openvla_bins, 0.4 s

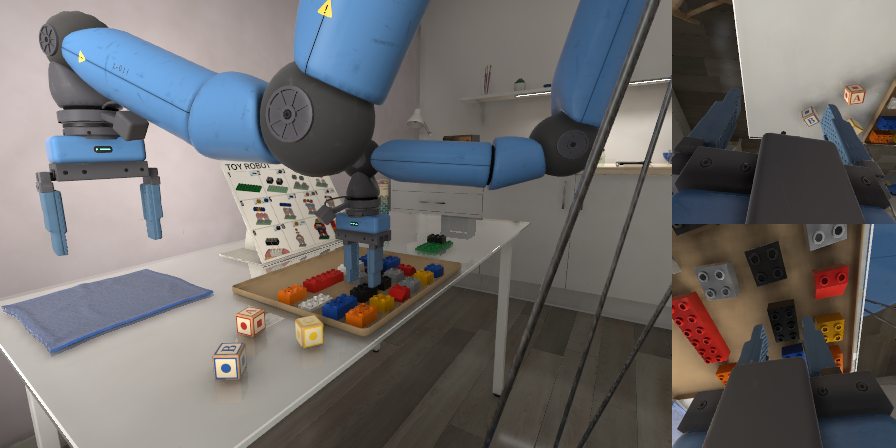R 52 101 697, 3 98 18, 76 10 -64, 41. L -287 16 464, 3 98 19, 71 -15 69, 94. Base. Camera 276, -3 -98 -19

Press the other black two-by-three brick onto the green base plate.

128 144 131 128 128 128 112 128 128 128 128 128 128 255 128 128 128
